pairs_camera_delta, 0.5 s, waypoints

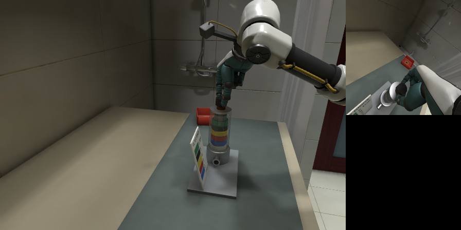R 130 -43 672, -11 93 35, -7 -36 93, 18, tips 15 24 124, 16 70 125, 6 44 63, -10 42 56, -22 42 51. Base. Camera 410, -1 -93 -37

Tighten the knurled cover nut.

position x=-1 y=-1 z=+1 rotation rx=-0.3 ry=-59.4 rz=-23.3 grip=+3 thumb thumb_x=+0 thumb_y=-3 thumb_z=+0 index index_x=-1 index_y=+3 index_z=+0 middle middle_x=+0 middle_y=-1 middle_z=+9 ring ring_x=+0 ring_y=-2 ring_z=+6 little little_x=+1 little_y=-3 little_z=+5
